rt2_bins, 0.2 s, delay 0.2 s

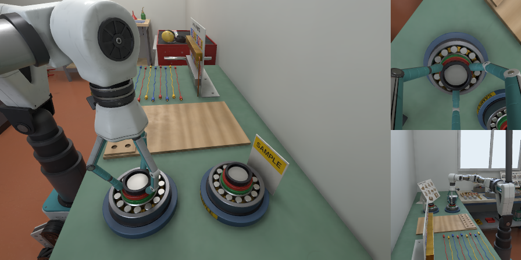R 469 -349 934, 0 0 -100, 93 36 0, 58, tips 0 -35 198, 31 18 199, -30 18 199. Base. Camera 577 -606 1270, 5 80 -60, 100 -4 3

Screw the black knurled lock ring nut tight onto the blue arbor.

0 127 128 128 128 128 47 192 128 128 128 128 128 128 127 127 128 128 128 128
